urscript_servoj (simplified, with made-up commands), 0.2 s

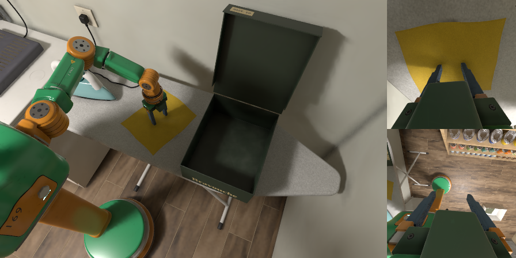R joints 154 23 -129 60 -38 115 -152, 337 -180 1278, 0 0 -100, 0 -100 0, 80. L joints 87 111 -114 101 85 -64 -30, 183 446 899, -1 0 -100, -36 -93 0, 48. Torso joints 866. Camera 521 52 1722, -21 43 -88, 92 40 -2
right: servoj([2.6898, 0.4032, -2.2431, 1.0388, -0.6682, 2.0074, -2.6572])
right: rq_move(0)
left: servoj([1.5160, 1.9402, -1.9828, 1.7665, 1.4900, -1.1214, -0.5284])
left: rq_move(102)
set_torso([0.866])

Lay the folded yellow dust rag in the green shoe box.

right: servoj([2.6914, 0.4057, -2.2435, 1.0417, -0.6686, 2.0074, -2.6572])
left: servoj([1.5134, 1.9367, -1.9935, 1.7639, 1.4864, -1.1066, -0.5265])
